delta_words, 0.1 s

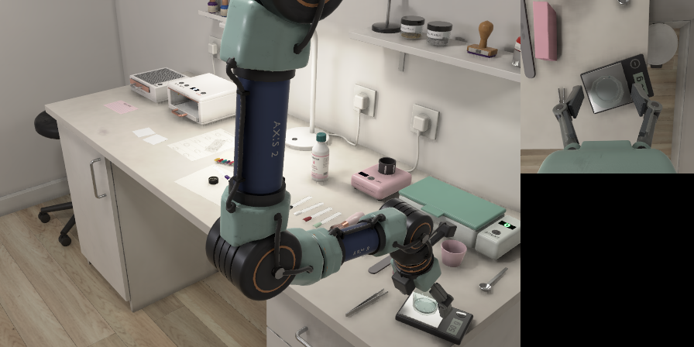R 307 718 848, 34 90 28, 64 0 -77, 78. Base. Camera 1511, 0 46 89, 100 1 0

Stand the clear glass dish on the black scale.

R left 8 up 11 near 6 tipaway 0 B500500500
